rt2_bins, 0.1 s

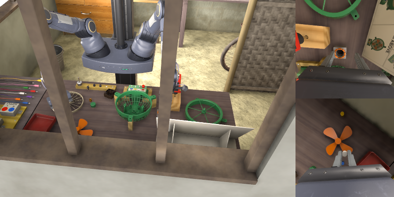R 601 -183 112, 20 17 -96, 64 -76 0, 17. L 465 339 93, 0 0 -100, 100 0 0, 65. Base. Camera 1465 325 1085, -73 -7 -68, -10 99 1

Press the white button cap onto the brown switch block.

0 112 140 128 128 127 132 238 128 128 128 128 128 128 104 128 128 128
